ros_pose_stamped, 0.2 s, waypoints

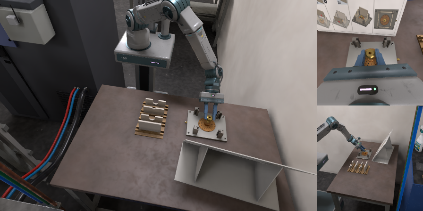R 525 471 895, 77 7 -64, 10 -100 0, 29. Base. Camera 1125 285 1624, -65 -7 -76, -17 98 5
pose: {position: {x: 0.5246, y: 0.4708, z: 0.8950}, orientation: {x: -0.904, y: -0.044, z: -0.424, w: 0.019}}
gripper: {position: 0.0289}
base: {forward: 0.0000, left: 0.0000, turn_left: 0.000}

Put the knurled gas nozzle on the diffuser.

pose: {position: {x: 0.5232, y: 0.4714, z: 0.8857}, orientation: {x: -0.903, y: -0.044, z: -0.428, w: 0.020}}
gripper: {position: 0.0000}
base: {forward: 0.0000, left: 0.0000, turn_left: 0.001}
